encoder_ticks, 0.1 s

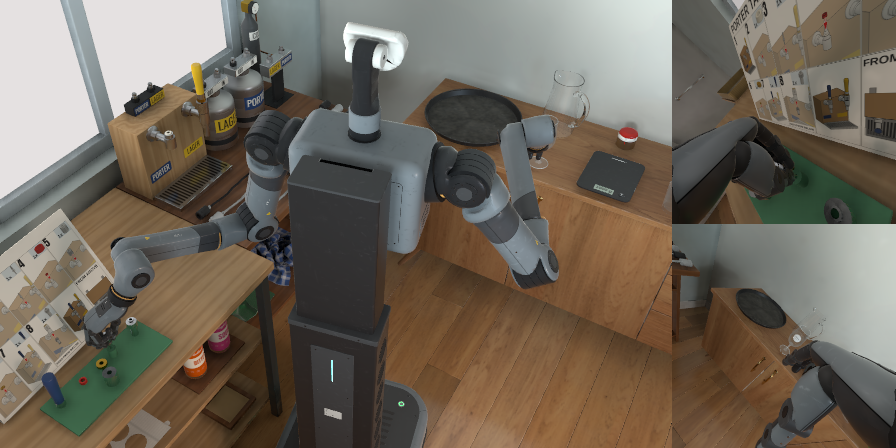R joints -1 37 -1 127 28 -83 22, 511 -324 212, 0 0 -100, 100 0 0, 96, tips 17 -13 122, 29 106 123, 6 107 125, -18 107 121. L joints 8 10 141 106 -10 -69 -4, -278 533 72, 0 0 -100, 75 -66 1, 1, tips 17 -39 122, 24 -53 124, 6 -59 125, -13 -40 62. Torso joints 724. Base. Camera -1064 -322 1395, 69 24 -68, 32 -95 -1
2040,2468,2034,3491,2365,1102,2297,96,17,-13,122,29,106,123,6,107,125,-18,107,121,2136,2159,3650,3250,1932,1261,2000,1,17,-39,122,24,-53,124,6,-59,125,-13,-40,62,724,0,0,2048

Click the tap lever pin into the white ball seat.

2040,2468,2034,3491,2365,1102,2297,96,17,-13,122,29,106,124,6,107,125,-18,107,121,2130,2166,3644,3272,1929,1229,1999,0,18,-47,120,24,-50,123,6,-51,122,-13,-40,59,724,0,0,2048
